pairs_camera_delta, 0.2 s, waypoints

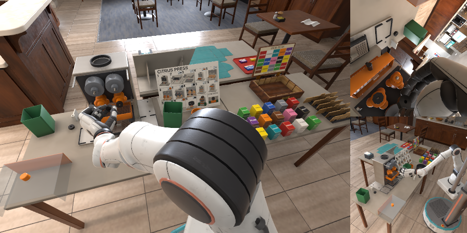R -298 -31 750, 12 -67 73, -97 9 24, 23, tips 20 43 176, 35 89 178, 9 84 177, -14 61 79, -31 59 72. Base. Camera 827, 0 -67 -74

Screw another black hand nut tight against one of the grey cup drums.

position x=-40 y=-21 z=-8 rotation rx=+3.7 ry=-0.8 rz=-17.3 grip=-15 thumb thumb_x=+6 thumb_y=+31 thumb_z=-10 index index_x=-4 index_y=-19 index_z=-7 middle middle_x=-1 middle_y=-10 middle_z=-5 ring ring_x=-1 ring_y=+0 ring_z=+0 little little_x=+1 little_y=+0 little_z=+1 | base forward=+0 left=-1 turn_left=+0.0
